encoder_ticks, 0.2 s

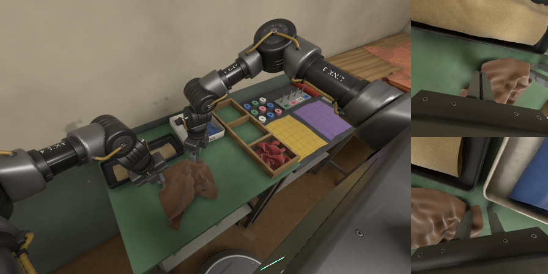R joints 100 7 -125 91 -54 11 -34, 524 -82 16, -3 5 -100, 48 -87 -5, 32. L joints 89 22 -106 100 -59 0 -17, 506 83 24, 0 -27 -96, -7 -96 27, 3. Torso joints 753. Base. Camera 161 175 615, 52 -43 -74, -60 -80 5
3181,2128,628,3087,1439,2168,1656,32,3063,2296,841,3189,1381,2043,1860,3,753,0,0,2048

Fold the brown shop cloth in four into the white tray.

3179,2125,629,3086,1439,2169,1656,32,3063,2296,841,3189,1381,2043,1861,2,753,0,0,2048
